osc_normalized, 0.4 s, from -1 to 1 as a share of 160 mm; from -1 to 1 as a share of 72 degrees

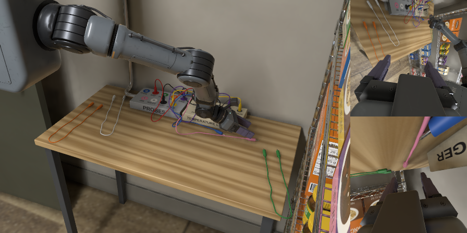R 501 -645 54, 33 -80 -50, 93 38 0, 64. L 350 145 372, 3 -73 -68, -32 -65 69, 94. Base. Camera -647 -811 844, 77 33 -54, 39 -92 0

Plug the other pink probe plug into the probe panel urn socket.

[0.015, -0.060, -0.187, -0.002, 0.001, -0.001, 0.37, 0.000, 0.000, 0.000, 0.000, 0.000, 0.000, -1.00, 0.000, 0.000, 0.000]
